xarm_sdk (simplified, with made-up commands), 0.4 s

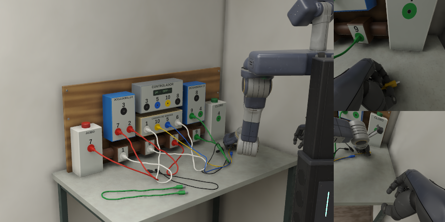R 339 -96 117, 10 33 -94, 97 16 16, 13, tips 14 27 125, 15 67 126, 6 44 75, -10 40 66, -21 39 60. L 617 153 3, 46 -24 -86, -47 -88 0, 0, tips 18 -35 106, 19 -57 108, 7 -44 67, -10 -40 60, -21 -41 54. Base. Camera -1441 694 769, 96 -8 -26, -8 -100 1
right.set_servo_cartesian([338.8, -95.7, 117.3, 170.2, -17.5, 102.4])
right.set_gripper_position(113)
right.move_thumb(14.4, 27.4, 124.6)
right.move_index(15.5, 66.7, 125.7)
right.move_middle(6.0, 43.6, 74.6)
right.move_ring(-9.8, 40.1, 65.9)
right.move_little(-21.4, 38.8, 59.9)
left.set_servo_cartesian([616.6, 152.9, 2.8, -180.0, -31.2, -28.2])
left.set_gripper_position(0)
left.move_thumb(18.0, -35.3, 105.8)
left.move_index(18.7, -56.6, 107.8)
left.move_middle(6.7, -43.6, 67.4)
left.move_ring(-9.6, -39.9, 59.9)
left.move_little(-20.9, -40.6, 54.3)
base.move(0.0, 0.0, 0.0)

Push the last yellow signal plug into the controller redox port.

right.set_servo_cartesian([338.8, -95.8, 117.3, 170.2, -17.4, 102.4])
right.set_gripper_position(116)
right.move_thumb(14.6, 27.4, 124.7)
right.move_index(15.9, 66.4, 126.1)
right.move_middle(5.9, 43.6, 74.7)
right.move_ring(-9.9, 39.4, 65.4)
right.move_little(-21.2, 38.8, 60.0)
left.set_servo_cartesian([600.8, 148.6, 62.5, -180.0, -31.1, -28.1])
left.move_thumb(19.1, -49.5, 97.8)
left.move_index(21.9, -42.5, 98.9)
left.move_middle(6.7, -44.6, 62.5)
left.move_ring(-9.6, -40.9, 56.9)
left.move_little(-21.2, -41.5, 51.1)
